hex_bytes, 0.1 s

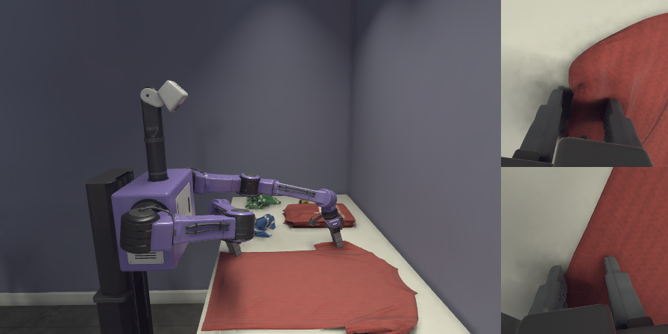R -87 638 1292, 25 96 13, 54 -3 -84, 40. L 362 637 1340, 26 96 -2, 6 -4 -100, 43. Base. Camera 1456, -1 21 98, 100 3 0

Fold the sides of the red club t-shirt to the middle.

7FF812800800800800ADB7FC80D7FF800800800B40800800800
